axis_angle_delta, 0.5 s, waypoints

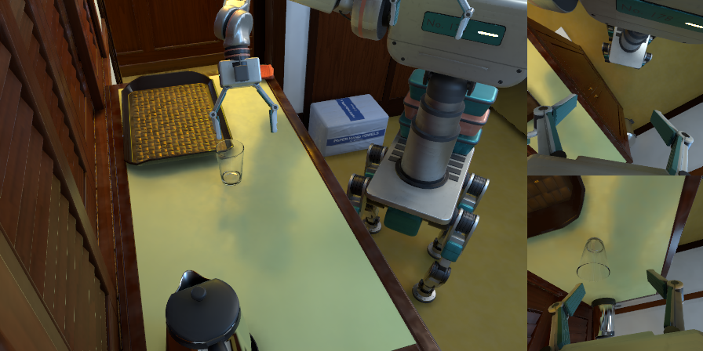R 667 -378 145, 43 37 -82, -64 76 1, 126. L 336 -66 350, 0 0 -100, 0 100 0, 144. Camera 1462 105 834, -65 -36 -67, -48 88 0

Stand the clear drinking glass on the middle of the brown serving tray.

right position: 3.6 -2.9 0.0; rotation: -0.33 -0.71 -0.62 0.3
